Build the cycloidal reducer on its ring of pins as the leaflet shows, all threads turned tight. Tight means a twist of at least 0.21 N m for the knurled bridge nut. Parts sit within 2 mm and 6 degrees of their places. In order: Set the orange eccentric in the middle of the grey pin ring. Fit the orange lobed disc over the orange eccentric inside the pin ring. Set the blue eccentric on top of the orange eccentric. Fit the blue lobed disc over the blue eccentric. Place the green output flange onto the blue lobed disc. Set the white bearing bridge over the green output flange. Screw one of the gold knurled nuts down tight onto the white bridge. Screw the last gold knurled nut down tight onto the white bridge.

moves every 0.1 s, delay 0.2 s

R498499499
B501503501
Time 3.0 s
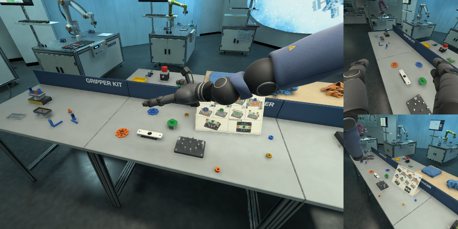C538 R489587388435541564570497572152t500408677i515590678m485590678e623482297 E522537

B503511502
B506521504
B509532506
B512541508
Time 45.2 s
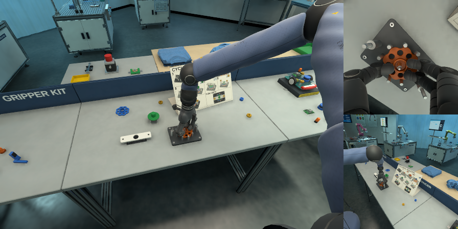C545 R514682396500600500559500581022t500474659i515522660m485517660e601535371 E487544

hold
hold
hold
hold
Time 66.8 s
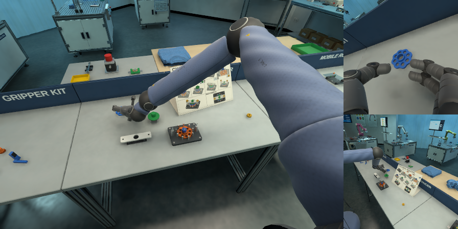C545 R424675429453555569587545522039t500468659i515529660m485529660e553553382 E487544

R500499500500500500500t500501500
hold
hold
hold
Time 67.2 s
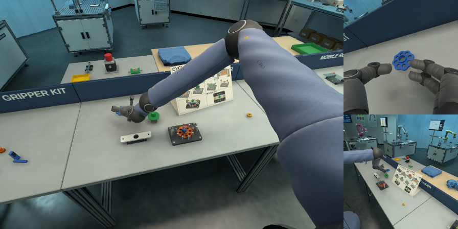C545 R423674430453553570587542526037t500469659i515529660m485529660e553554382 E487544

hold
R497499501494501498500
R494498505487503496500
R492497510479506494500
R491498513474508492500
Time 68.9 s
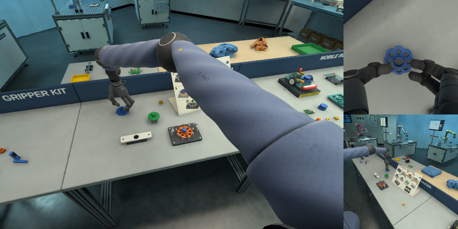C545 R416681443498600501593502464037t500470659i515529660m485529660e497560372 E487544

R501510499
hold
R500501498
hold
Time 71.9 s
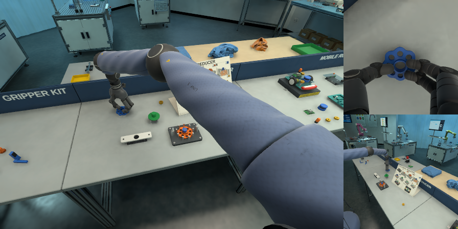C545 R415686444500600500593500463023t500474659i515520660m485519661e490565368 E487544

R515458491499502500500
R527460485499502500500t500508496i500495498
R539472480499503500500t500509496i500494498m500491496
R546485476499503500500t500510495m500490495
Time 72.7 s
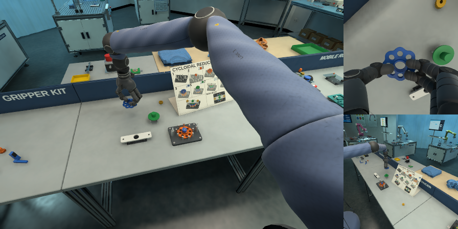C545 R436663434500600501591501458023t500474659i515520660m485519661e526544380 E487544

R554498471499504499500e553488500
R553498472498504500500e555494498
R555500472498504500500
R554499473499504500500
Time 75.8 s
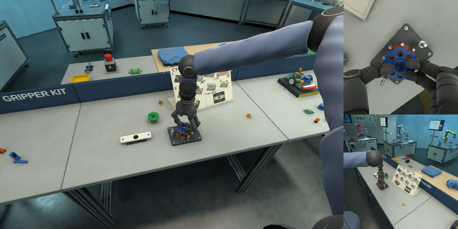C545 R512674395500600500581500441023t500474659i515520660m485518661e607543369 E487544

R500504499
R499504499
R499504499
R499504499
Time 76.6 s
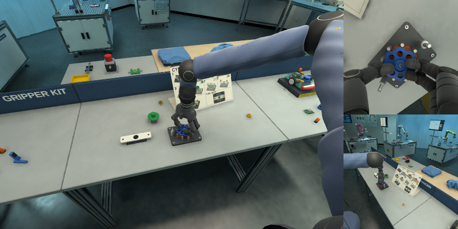C545 R512678395500600500581500441023t500474659i515520660m485518661e606545370 E487544

Rt500508496m500492496
Rt500509496i500494497
Rt500510495m500491495
hold
R499501499t500507497i500495498m500493497
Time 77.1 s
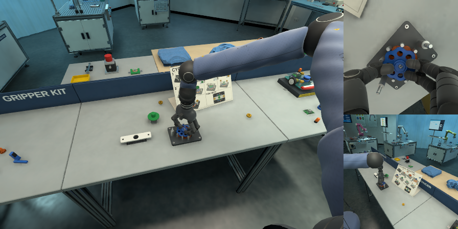C545 R512679395500600501581500441023t500474659i515520660m485518661e606546370 E487544

Rt500502499i500499499m500498499
R500501499t500499500i500501500m500501500
Rt500497500i500502500m500503500
R500501499t500496500i500504500m500504500
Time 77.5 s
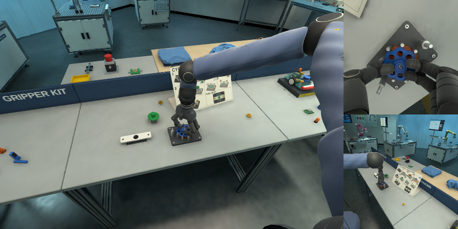C545 R512679395500600501581500441023t500474659i515520660m485519661e606546370 E487544

Rt500495501i500506500m500506500
R499498499m500507499
R499496499t500499500
R499493499t500502499m500503499
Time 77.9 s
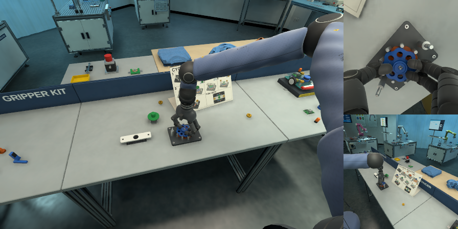C545 R512680395500600500581500441032t500469659i515525660m485523661e606547370 E487544

R499487498t500503499
R499480498e501488498
R499471499
R496463499502497501500
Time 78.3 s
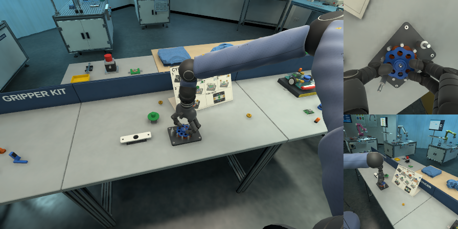C545 R512677395500600501581500441034t500471658i515527660m485527660e607545369 E487544

R489456499508490503500
R481455498514483504500
R475463499520478505500e509483492
R472475499523475504500
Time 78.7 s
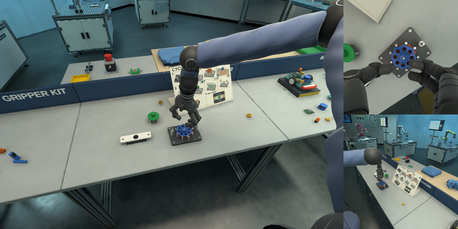C545 R509660395496600508586507449033t500471658i515527660m485527660e610537367 E487544

R471488499525475503500
R471500499527476501500
R472513500528477499500
R472523500528478497500e496536507
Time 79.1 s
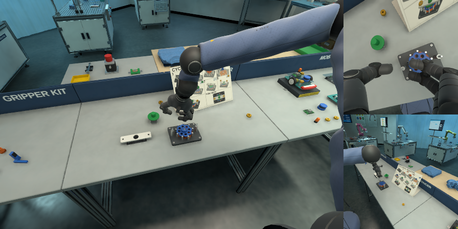C545 R497652397484591537597522488033t500471658i515527660m485527660e612532366 E487544

R476527499525482497500e497540507
R479528498522486497500
R483526498519488497500
R487522498516491497500
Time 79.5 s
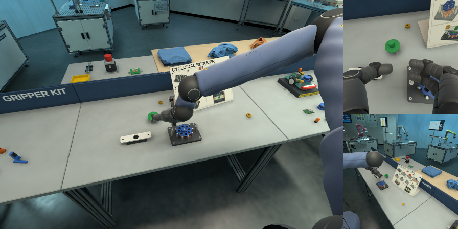C545 R486661398472574562596516524033t500471658i515527660m485527660e607543369 E487544

R490518499513493497500e512535495
R490515499511494497500e509529496
R493512499508496498500e506521497
R496506499505498500500e503510498
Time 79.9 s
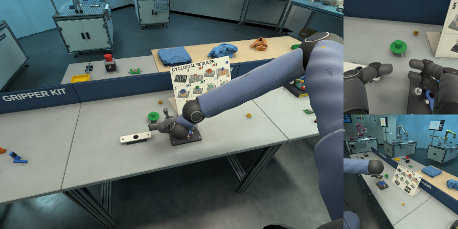C545 R481670398468561572592503538033t500471658i515527660m485527660e608559370 E487544

hold
hold
hold
R496498502497500500500e501498500
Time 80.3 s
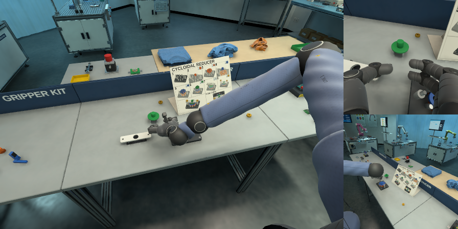C545 R479672398466557575591500541033t500471658i515527660m485527660e609565369 E487544

R495496505493501499500e497496501
R495496507492502498500e491492505
R496496507492502498500e487486507
R494495509490503498500e479477509
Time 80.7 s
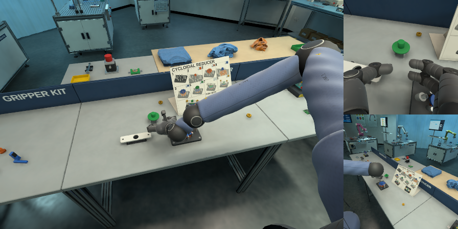C545 R478672399467562572591502540033t500471658i515527660m485527660e608564369 E487544

R492493515483505497500e471468511
R489491521478507496500e472476510
R488492524474508494500e473489510
R487490527471510492500e464487511
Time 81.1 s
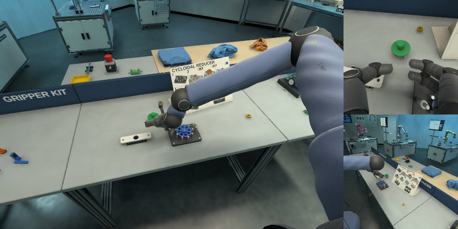C545 R476671405472575560593507535033t500471658i515527660m485527660e600555373 E487544

R486490528470511491500e453485513
R485493527471511490500
R485496527473511490500
R486503523476509491500e436495510
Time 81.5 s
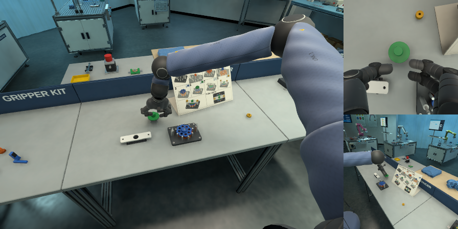C545 R471668416487595528598508518033t500471658i515527660m485527660e585549377 E487544

R491513514485506494500e450496506
R495518506494503497500e472503503
R499515500e489510502
R500508499
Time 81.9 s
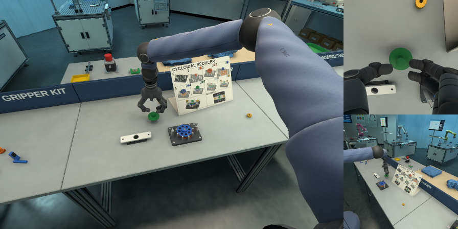C545 R468672423499600500600501505033t500471658i515527660m485527660e563546381 E487544

R500503499
hold
hold
hold
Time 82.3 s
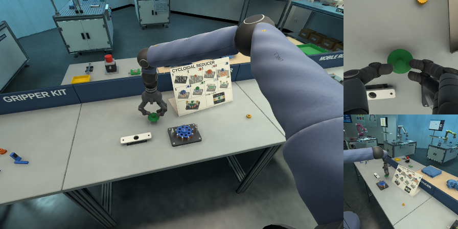C545 R468677423499600500600501505033t500471658i515527660m485527660e560550382 E487544

R500499500t500505500i500495500m500495500
R500500501
Rm500495500
Rt500503500i500495500m500495500
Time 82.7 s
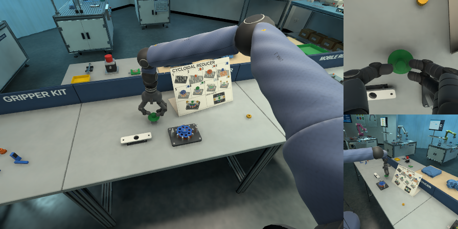C545 R468677424499600500600500505029t500474658i515525660m485525660e560550382 E487544

Ri500495500m500495500
Rt500502500i500495500m500495500
Rt500503500i500495500m500495500
Rt500504500i500495500m500495500
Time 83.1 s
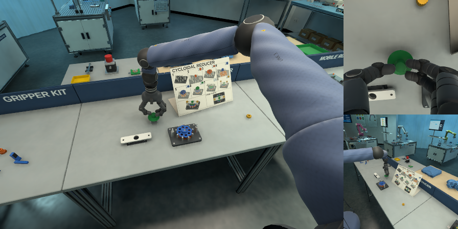C545 R468677424499600500600501505019t500477659i515519660m485519660e560550382 E487544

Rt500499500i500499500m500500501
Rt500503498i500498499m500498499
Rt500506496i500495497m500496497
Rt500509495i500494496m500494496
hold
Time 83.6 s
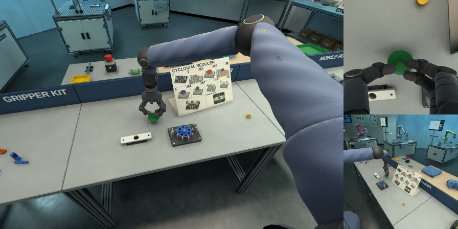C545 R468677424499600500600501505017t500478659i515517661m485517661e560550382 E487544

Rt500510495i500492496m500492496
hold
R500497499
R500489499
R499480499
R499469499
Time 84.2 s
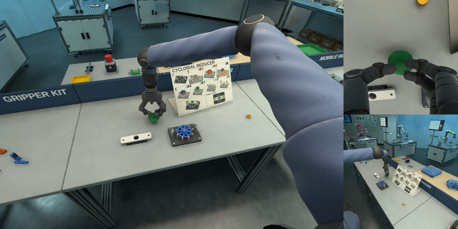C545 R468677424499600500600501505017t500478659i515517660m485517660e560550382 E487544

R501462497500501499500e498473498
R510457491499505499500e508463495
R520457485499511500500e523467493
R534469478500517500500e539482492
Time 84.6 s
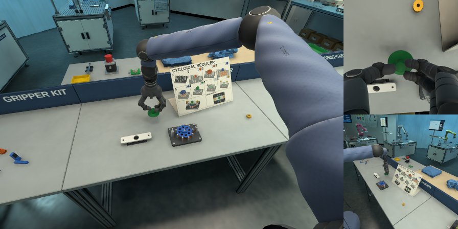C545 R468666424500600501600500504017t500478659i515517660m485517660e561543381 E487544

R543481473500521500500e545479489
R546491470499523500500e545485488
R546495469498524500500e549496487
R547499468498524500500
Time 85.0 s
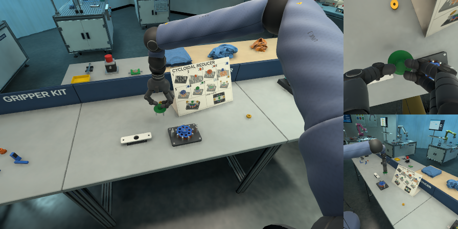C545 R481653416500600501598501482017t500478659i515517660m485517660e577530377 E487544

R545501470499522500500
R540508473499518499500
R533514477499512499500
R522518484499506499500
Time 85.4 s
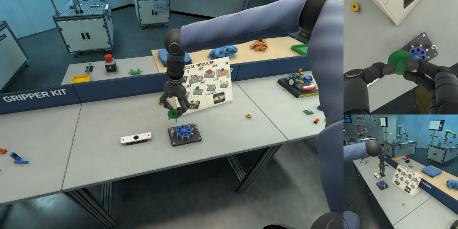C545 R500652403499600501586501450017t500478659i515517660m485517660e598529371 E487544

R514519489
R508515493
R505508496m500493497e504505499
R502503497e503500499
